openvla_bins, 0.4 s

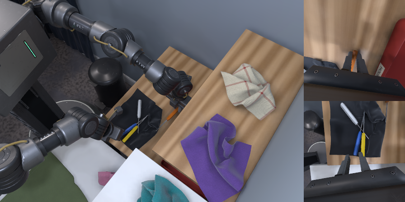R -144 126 1037, 21 19 96, 88 38 -27, 27. L 120 32 1137, 4 48 87, 74 58 -35, 15. Base. Camera 1842, -3 -47 -88

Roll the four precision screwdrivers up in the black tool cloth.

128 128 128 128 128 128 63 128 128 128 128 128 128 60 128 128 128
